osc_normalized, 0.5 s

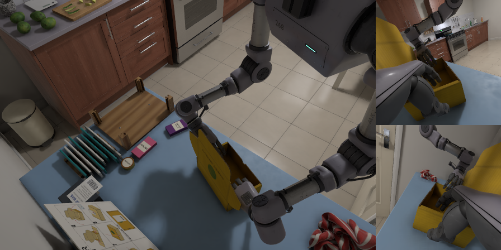R 242 -83 65, -32 25 -91, -3 96 28, 55, tips 15 12 125, 24 82 125, 5 81 126, -14 82 122, -38 94 107. L 230 139 72, -28 -30 -91, -14 95 -27, 53, tips 15 -13 125, 24 -82 126, 5 -81 125, -14 -81 122, -37 -91 108. Base. Camera 545 431 963, -21 -60 -78, -92 40 -6

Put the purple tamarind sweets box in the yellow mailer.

[-0.001, -0.002, 0.287, 0.000, 0.000, 0.000, -0.15, 0.000, 0.000, 0.000, 0.000, 0.000, 0.000, 0.000, 0.000, 0.000, 0.000, 0.000, 0.000, 0.007, -0.037, 0.015, 0.000, -0.002, 0.262, 0.000, 0.000, 0.000, -0.14, 0.000, 0.000, 0.000, 0.000, 0.000, 0.000, 0.000, 0.000, 0.000, 0.000, 0.000, 0.000, 0.009, 0.026, 0.000, 0.000, 0.000, 0.000]
